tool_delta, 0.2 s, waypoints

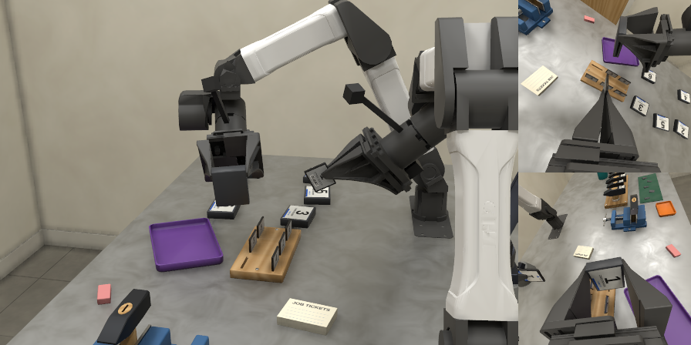R -57 340 936, 3 51 -86, -100 6 0, 54. L 100 337 915, -75 65 11, -2 -19 98, 3. Camera 512, -1 34 94, 100 3 0

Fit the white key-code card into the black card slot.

R496500518505504517490 L513494534501503502497
